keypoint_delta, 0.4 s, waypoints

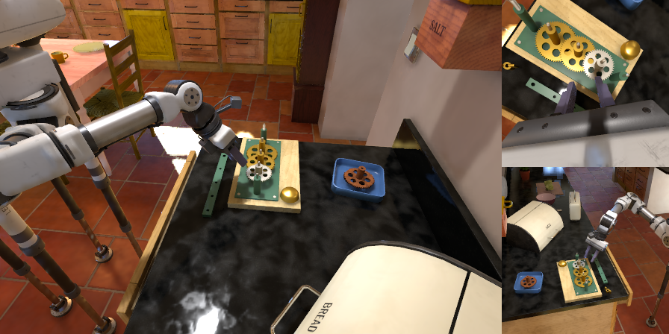R -36 453 563, 48 87 14, 58 -20 -79, 36. Base. Camera 546, 0 65 76, 100 0 0

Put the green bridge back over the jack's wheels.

R499504505425521479457526513 B500500500
